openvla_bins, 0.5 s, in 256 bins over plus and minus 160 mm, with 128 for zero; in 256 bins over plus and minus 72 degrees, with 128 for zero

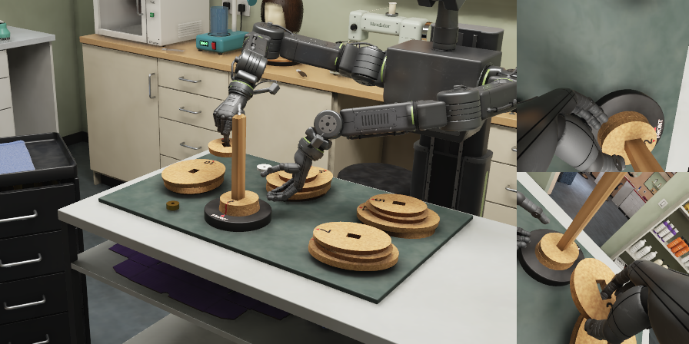R -68 -78 1817, -5 94 33, -52 26 -81, 15, tips 13 20 104, 14 58 105, 5 38 53, -9 36 47, -18 35 42. L 24 31 1693, -96 28 -1, -26 -92 -30, 45, tips 13 -11 105, 18 -69 106, 3 -68 106, -11 -69 102, -23 -70 92. Base. Camera 1591, 2 -93 -36

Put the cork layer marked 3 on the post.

200 108 66 129 71 106 2 128 128 128 128 128 128 128 128 128 128 128 128 128 128 128 205 84 80 130 166 162 141 128 128 128 128 128 128 128 128 128 128 128 128 128 128 128 128 128 128
